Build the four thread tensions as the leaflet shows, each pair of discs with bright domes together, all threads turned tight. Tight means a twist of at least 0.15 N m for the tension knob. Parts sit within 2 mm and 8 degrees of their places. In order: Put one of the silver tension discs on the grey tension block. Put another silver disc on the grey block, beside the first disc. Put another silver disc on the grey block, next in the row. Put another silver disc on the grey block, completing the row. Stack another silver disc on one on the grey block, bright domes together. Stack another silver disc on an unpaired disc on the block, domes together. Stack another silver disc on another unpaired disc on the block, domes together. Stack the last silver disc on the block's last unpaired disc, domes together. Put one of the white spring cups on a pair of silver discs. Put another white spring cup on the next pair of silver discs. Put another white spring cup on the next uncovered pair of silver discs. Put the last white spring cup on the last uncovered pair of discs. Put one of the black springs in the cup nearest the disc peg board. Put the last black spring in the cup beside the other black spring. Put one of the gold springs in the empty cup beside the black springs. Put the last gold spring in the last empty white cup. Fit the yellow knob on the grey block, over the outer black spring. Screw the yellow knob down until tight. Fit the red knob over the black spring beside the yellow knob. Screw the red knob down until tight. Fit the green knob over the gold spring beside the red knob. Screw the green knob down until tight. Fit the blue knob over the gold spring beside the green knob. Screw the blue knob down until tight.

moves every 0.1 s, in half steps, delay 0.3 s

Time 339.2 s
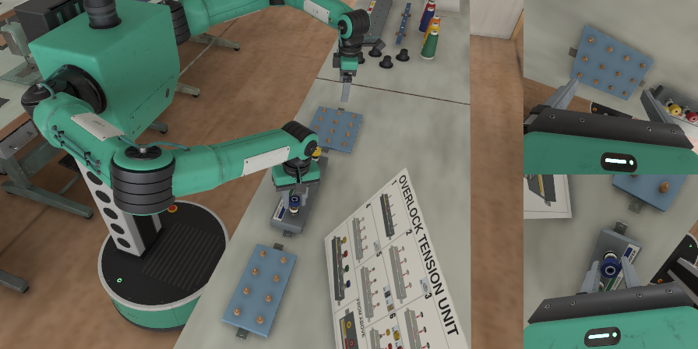C544 R518695422500600500409500459035e449615365 L564672522500600500490500401110e513619600

R498496500500390500500
R498498500500390500500
R498500498500390500500
R496500500500398502500e506506504
R496498500498436500500
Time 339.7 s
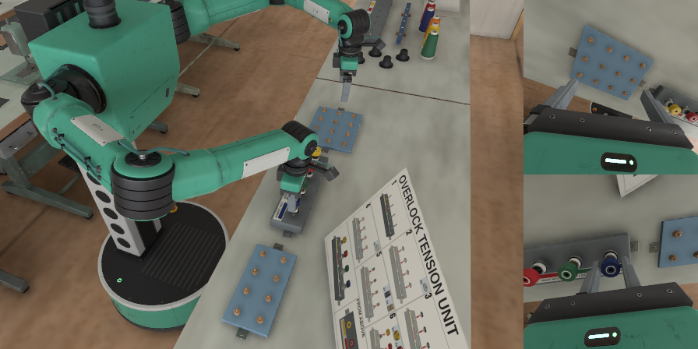C544 R518695422500600500488500401035e448617364 L564672522500600500490500401110e513618600

R498498500498476500500
R498498500500496500500
R498498500500500500495
hold
R498498500500500500495
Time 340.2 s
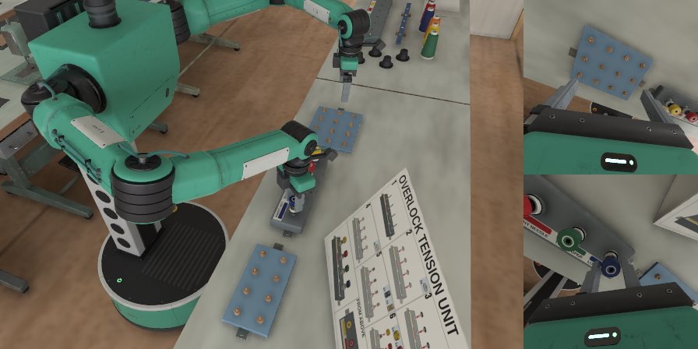C544 R518695422500600499546500411035e449617364 L564672522500600500490500401110e513618600

hold
R498498500500500500495
hold
hold
hold
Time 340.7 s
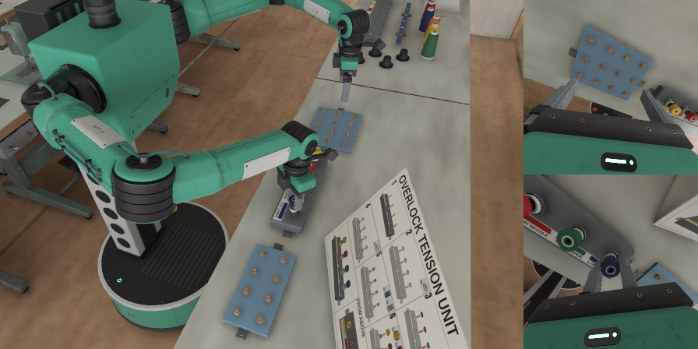C544 R518695422500600500546500411028e449617364 L564672522500600500490500401110e513618600

R498498500500546498505
R498498500500592498500
R498498500502610498500
R498498500500610498500e500492502
R498498500500610498500
R498498500500610498500
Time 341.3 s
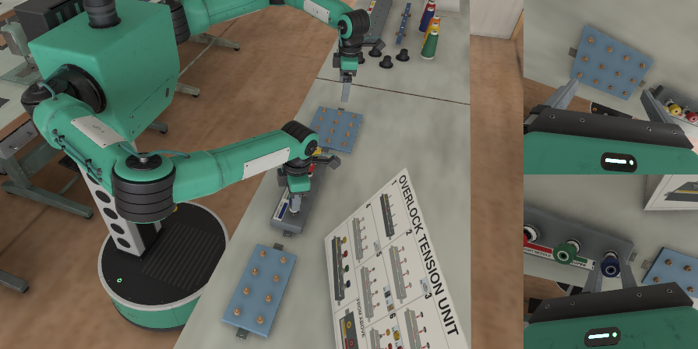C544 R518695422500600500494500400028e449617364 L564672522500600500490500401110e513618600

R498498500500610498500e504492504
R498498498500610498500
R496498498500610498500
R496498498500610498500e502490504
R496498498500610498500
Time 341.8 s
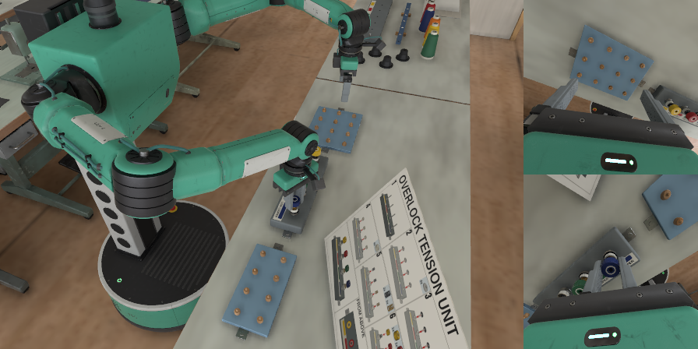C544 R518695422499600500411499454028e449614365 L564672522500600500490500401110e513618600

R496498498500610498500
R496498498500610498500
R496498498500612498500e504488506
R496498500498612498500
R496498500498610498500
